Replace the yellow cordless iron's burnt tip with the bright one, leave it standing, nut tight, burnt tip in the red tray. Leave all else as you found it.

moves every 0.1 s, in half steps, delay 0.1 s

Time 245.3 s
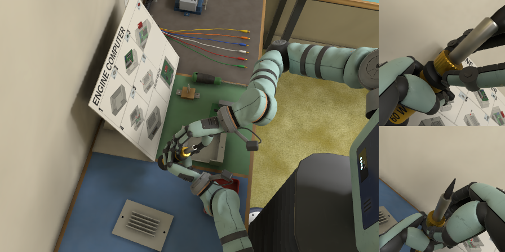C559 R509686342464589472409460490019t513525604i517557605m503555604e578678421 L502694353480486597596515522000t511461601i517465603m503463602e559704249

R499496498532432489500
R498496497529438489500
R499496496527438490500
R499496496530434490500
R500498493535422487500e445468453
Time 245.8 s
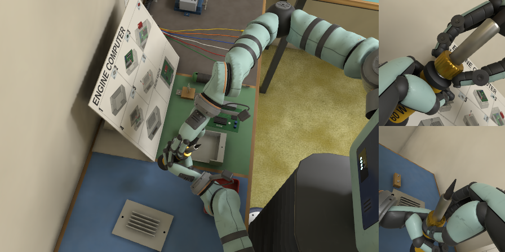C559 R509685342489598485434481427019t513525604i517557605m503555605e571653426 L502694353479486597596515523000t511461601i517465603m503463602e559704249

R501498492541412485500
R503498490544406485500
R503498490544404485500
R506500491544404485500
R508500491545404487500
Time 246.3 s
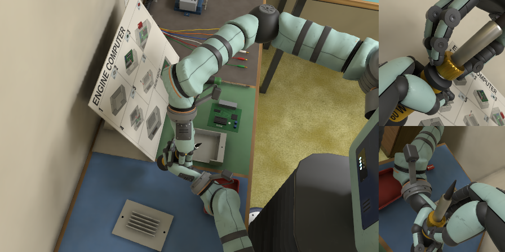C559 R509685342501598520510519402019t512525604i517557605m503555605e554643408 L502694353479486597596515523000t511461601i517465603m503463602e559704249

R508500494545406487500
R508502497543412488500t501509498i500493498m500498499
R508500497537428490500t501503500i500498500m500499500
R506500498527446493500t500499500i500501500m500501500
R506500501514472495500i500502500m500502500
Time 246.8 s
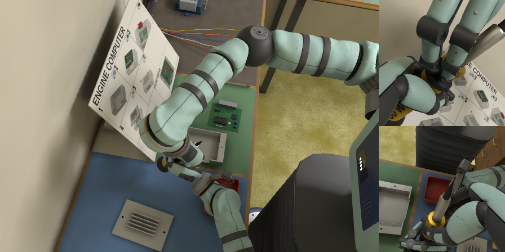C559 R509685342482585550579543456020t512523604i517556605m503555604e545635382 L502694353479486597596516523000t511461601i517465603m503463602e559704249

R504498502504492499500t500499499i500503500m500503500
Rt500499499i500503500m500503500
Rt500495500i500506500m500506500
Rt501493500m500506500
Rm500505501
